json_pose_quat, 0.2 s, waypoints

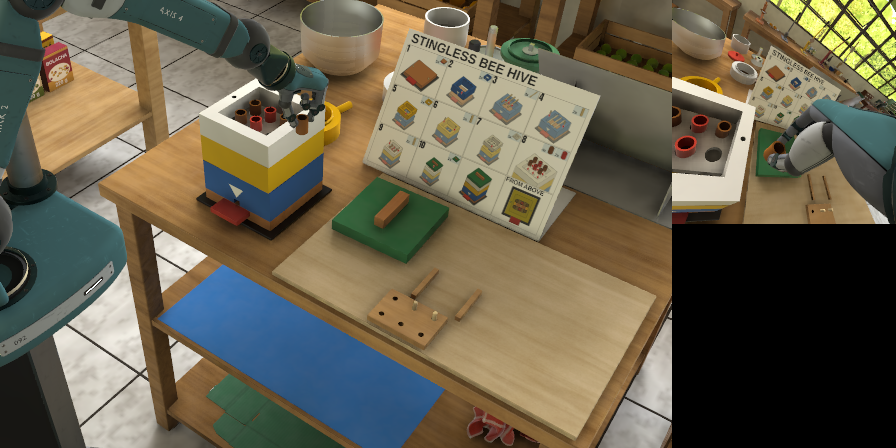R 200 569 259, -10 11 -99, 43 90 6, 9, tips 15 29 124, 15 61 126, 6 45 63. Base. Camera 904 -393 1053, -41 63 -66, 82 57 4
{"arm": {"position": [0.200, 0.569, 0.259], "rotation": [0.060, -0.218, -0.973, -0.043], "gripper": 0.009, "thumb": [0.015, 0.029, 0.124], "index": [0.015, 0.061, 0.126], "middle": [0.006, 0.045, 0.063]}, "base": [0.000, 0.000, 0.000]}

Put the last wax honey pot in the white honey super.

{"arm": {"position": [0.155, 0.577, 0.266], "rotation": [0.061, -0.181, -0.981, -0.041], "gripper": 0.000, "thumb": [0.016, 0.038, 0.122], "index": [0.016, 0.052, 0.123]}}
